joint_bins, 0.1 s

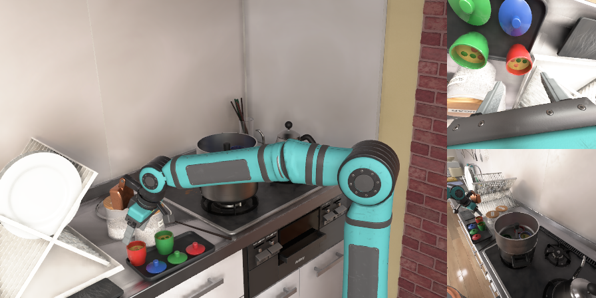R joints -4 -5 108 0 49 0, 700 39 954, 46 3 -89, -6 100 0, 72. Camera -153 1051 1711, 44 -82 -37, -89 -46 -5

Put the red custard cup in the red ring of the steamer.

128 129 131 128 124 128 167
